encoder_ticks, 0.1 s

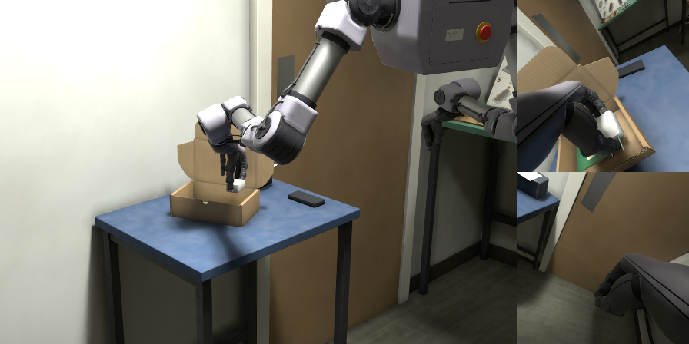R joints -30 4 130 0 -62 0, 313 -290 139, 2 -6 -100, 100 4 1, 0, tips 14 39 124, 21 49 125, 5 49 125, -11 51 122, -29 52 109. L joints -13 37 110 61 -64 -44, 382 351 113, 0 0 -100, -64 77 0, 43, tips 15 -13 125, 23 -71 125, 5 -72 126, -12 -64 122, -32 -66 109. Torso joints 645. Base. Camera -1322 1207 796, 83 -45 -33, -48 -88 0
1707,2095,3528,2050,1341,2047,0,14,39,124,21,49,125,5,49,125,-11,51,122,-29,52,109,1900,2471,3294,2739,1315,1552,43,15,-13,125,23,-71,125,5,-72,126,-12,-64,122,-32,-66,109,645,0,0,2048

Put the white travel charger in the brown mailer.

1707,2099,3528,2051,1340,2050,0,14,42,122,21,52,125,5,49,125,-12,50,122,-29,53,109,1913,2436,3274,2718,1304,1533,28,16,-26,124,22,-64,124,5,-66,124,-13,-64,122,-31,-66,109,645,0,0,2048
